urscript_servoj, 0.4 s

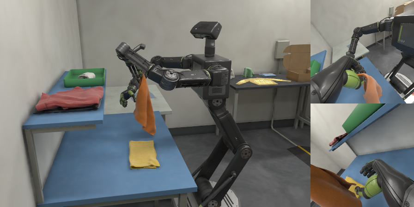R joints 87 43 -112 89 17 21 142, 531 -32 1039, -27 90 -34, 96 29 -1, 42, tips 15 18 124, 21 76 125, 4 76 125, -12 76 122, -28 78 109. L joints 91 19 -56 60 122 -108 -34, 462 64 1227, -38 -2 -92, 16 98 -8, 0, tips 16 -43 122, 21 -58 124, 4 -57 123, -13 -55 122, -28 -56 109. Torso joints 477. Base. Camera 624 1635 1574, -14 -94 -31, -99 16 -1
servoj([1.5209, 0.7508, -1.9600, 1.5531, 0.2983, 0.3750, 2.4697]) # right
rq_move(143) # right
set_thumb([0.015, 0.018, 0.124]) # right
set_index([0.021, 0.076, 0.125]) # right
set_middle([0.004, 0.076, 0.125]) # right
set_ring([-0.012, 0.076, 0.122]) # right
set_little([-0.028, 0.078, 0.109]) # right
servoj([1.5933, 0.3300, -0.9760, 1.0483, 2.1264, -1.8821, -0.5990]) # left
rq_move(255) # left
set_thumb([0.016, -0.043, 0.122]) # left
set_index([0.021, -0.058, 0.124]) # left
set_middle([0.004, -0.057, 0.123]) # left
set_ring([-0.013, -0.055, 0.122]) # left
set_little([-0.028, -0.056, 0.109]) # left
set_torso([0.477])
set_base([0.000, 0.000, 0.0000])

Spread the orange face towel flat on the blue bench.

servoj([1.5229, 0.6953, -1.9634, 1.4535, 0.2227, 0.4924, 2.5432]) # right
set_thumb([0.015, 0.019, 0.124]) # right
set_index([0.021, 0.076, 0.126]) # right
set_middle([0.004, 0.075, 0.125]) # right
servoj([1.6302, 0.3101, -1.0499, 1.0019, 2.1991, -1.9246, -0.7056]) # left
set_thumb([0.016, -0.048, 0.120]) # left
set_index([0.020, -0.053, 0.123]) # left
set_ring([-0.013, -0.054, 0.122]) # left
set_little([-0.028, -0.057, 0.109]) # left
set_base([0.000, 0.000, 0.0001])
